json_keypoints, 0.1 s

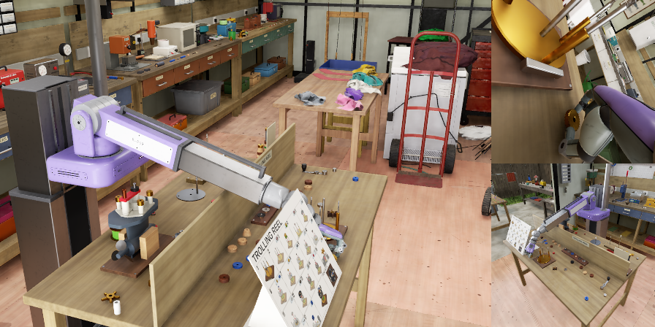R 895 7 0, 22 -26 -94, 76 65 0, 12, tips 17 25 104, 17 71 105, 7 33 75, -8 29 69, -18 31 61. Base. Camera 1161 -1478 907, -33 87 -36, 94 35 0
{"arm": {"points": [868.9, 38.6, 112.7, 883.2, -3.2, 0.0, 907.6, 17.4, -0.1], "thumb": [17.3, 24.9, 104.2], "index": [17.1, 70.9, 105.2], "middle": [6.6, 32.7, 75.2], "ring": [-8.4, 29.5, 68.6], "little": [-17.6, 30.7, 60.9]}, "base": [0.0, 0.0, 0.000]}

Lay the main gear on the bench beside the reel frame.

{"arm": {"points": [868.0, 38.7, 110.6, 886.9, 0.8, -2.1, 902.1, 13.7, -2.2], "thumb": [17.3, 28.2, 103.2], "index": [17.2, 67.1, 103.6], "middle": [6.6, 32.8, 74.8], "ring": [-8.7, 29.4, 67.4], "little": [-16.9, 30.9, 62.0]}, "base": [0.1, 0.0, 0.000]}
